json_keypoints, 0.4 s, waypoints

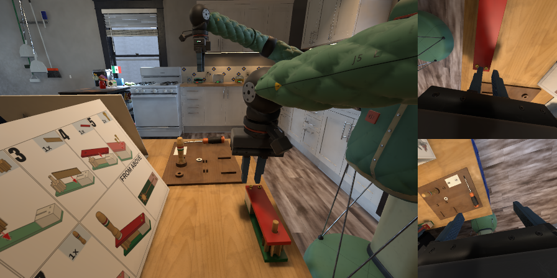R 802 -255 335, 0 0 -100, 0 -100 0, 110. L 637 261 83, 5 -11 -99, 100 6 5, 21. Camera 714 663 327, 6 -94 -34, -100 -6 -1
{"right": {"points": [802.4, -254.3, 455.2, 802.2, -189.6, 335.1, 802.1, -319.6, 335.4]}, "left": {"points": [630.3, 274.1, 202.0, 657.0, 262.5, 83.8, 616.3, 260.1, 81.9]}}

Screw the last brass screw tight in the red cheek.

{"right": {"points": [802.8, -254.4, 454.8, 802.6, -189.6, 334.7, 802.6, -319.6, 334.9]}, "left": {"points": [634.4, 267.1, 209.0, 656.2, 252.4, 90.1, 619.6, 270.2, 88.2]}}
